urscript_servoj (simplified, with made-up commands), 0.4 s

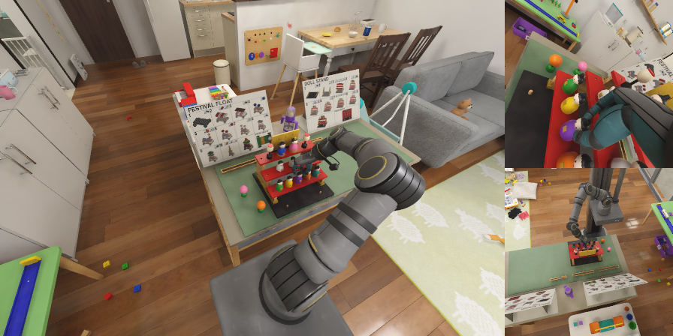R joints 85 46 45 89 5 63 -103, 389 -270 125, -2 -1 -100, 60 80 -2, 12, tips 13 22 105, 13 56 106, 5 37 54. Torso joints 507. Base. Camera 11 124 728, 60 -28 -74, -42 -91 0
servoj([1.4764, 0.8001, 0.7902, 1.5496, 0.0852, 1.1043, -1.7919])
rq_move(216)
set_thumb([0.013, 0.022, 0.105])
set_index([0.013, 0.056, 0.106])
set_middle([0.005, 0.037, 0.054])
set_torso([0.507])
set_base([0.000, 0.000, 0.0000])

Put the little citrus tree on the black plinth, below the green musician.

servoj([1.5260, 0.6691, 0.8459, 1.6235, 0.1502, 1.1301, -1.7554])
rq_move(192)
set_thumb([0.013, 0.015, 0.105])
set_index([0.013, 0.064, 0.105])
set_middle([0.005, 0.037, 0.059])
